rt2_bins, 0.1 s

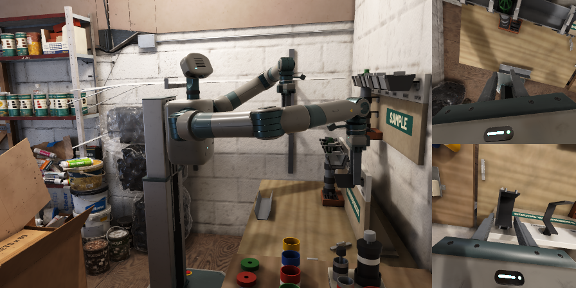R 737 -295 273, 3 0 -100, -1 100 0, 56. L 481 208 447, 0 0 -100, 38 -92 0, 36. Base. Camera 516 -1573 640, -22 96 -18, 98 22 -3

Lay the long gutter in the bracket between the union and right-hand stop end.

0 126 128 140 128 128 128 143 128 128 128 128 128 128 184 128 128 128
